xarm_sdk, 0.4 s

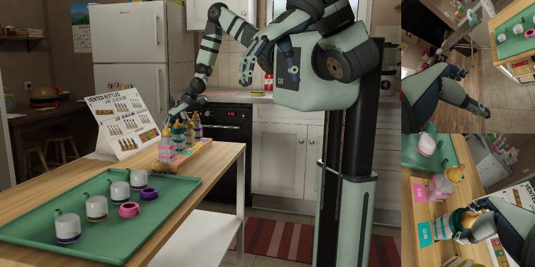R 391 -413 132, -1 0 -100, 100 2 -1, 50, tips 12 8 105, 20 71 106, 5 70 105, -8 34 48. L 385 407 395, 0 0 -100, -100 0 0, 81, tips 13 10 103, 18 -89 104, 3 -90 105, -11 -90 102. Base. Camera 667 977 442, -25 -94 -23, -96 26 -1
right.set_servo_cartesian([391.1, -413.0, 131.8, -179.4, 0.0, 91.1])
right.set_gripper_position(529)
right.move_thumb(11.6, 7.8, 104.6)
right.move_index(19.7, 70.6, 105.7)
right.move_middle(4.8, 70.4, 105.2)
right.move_ring(-8.3, 34.4, 47.9)
left.set_servo_cartesian([385.4, 407.5, 395.2, 179.9, 0.0, -90.0])
left.set_gripper_position(850)
left.move_thumb(12.6, 10.3, 103.3)
left.move_index(17.7, -89.0, 104.3)
left.move_middle(3.4, -89.5, 105.3)
left.move_ring(-10.5, -90.1, 102.1)
base.move(0.0, 0.0, 0.0)

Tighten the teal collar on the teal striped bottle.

right.set_servo_cartesian([391.6, -412.8, 129.1, -179.4, 0.1, 54.2])
right.set_gripper_position(372)
right.move_thumb(15.1, 30.6, 101.1)
right.move_index(19.0, 60.0, 104.5)
right.move_middle(4.6, 58.7, 103.2)
right.move_ring(-8.2, 35.3, 47.2)
left.set_servo_cartesian([386.3, 407.7, 394.9, 179.9, 0.0, -90.0])
base.move(0.0, 0.1, 0.0)
